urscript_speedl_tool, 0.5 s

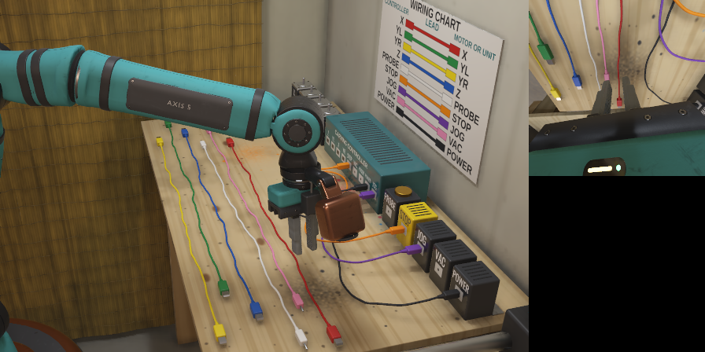R 74 649 938, 7 99 -13, 89 -1 45, 20. Camera 1587, 0 48 88, 100 0 0

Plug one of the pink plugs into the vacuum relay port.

speedl(in_tool([-0.024, -0.028, 0.068, 0.05, 0.00, 0.23]), a=5)
rq_move(209)
